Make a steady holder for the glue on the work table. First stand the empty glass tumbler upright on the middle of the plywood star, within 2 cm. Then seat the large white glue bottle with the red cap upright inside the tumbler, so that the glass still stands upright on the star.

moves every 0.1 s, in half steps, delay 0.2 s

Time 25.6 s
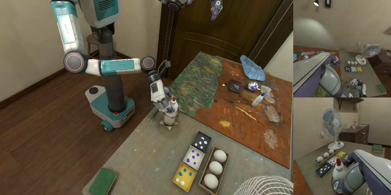C548 R538630356569570482475500403045t516518622i521578623m504579623r488573619l472574608e430598389 L562544411450563441414473544093t515510622i521397619m504395623r487394619l472398598e552563512

Rt500500499i500501500m500501500r500501500l500502500
Rr500502500l500502500
Rt500496500i500505500m500505500r500505500l500505499
Rt499491500i500508500m500508500r500512500l500512497
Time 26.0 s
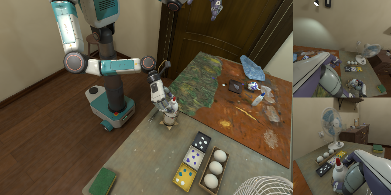C548 R538630356569570482475500403050t516515622i521580623m504580623r488574619l472575608e430598389 L562544411450563441414473544093t515510622i521397619m504395623r487394619l472398598e552563512

Rt499487500i500510499m500511500r500515500
Ri500509499m500510500r500514500l500512496
Rt500495500l500508497
Rm500502500
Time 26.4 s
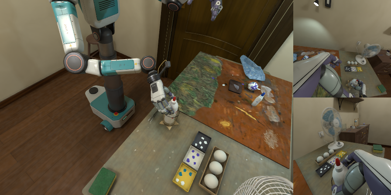C548 R538630356569570482475500403070t515505622i521589623m504590623r488588620l472586605e430598389 L562544411450563441414473544093t515510622i521397619m504395623r487394619l472398598e552563512

R490490501
R473472507
R455454511
R443440514
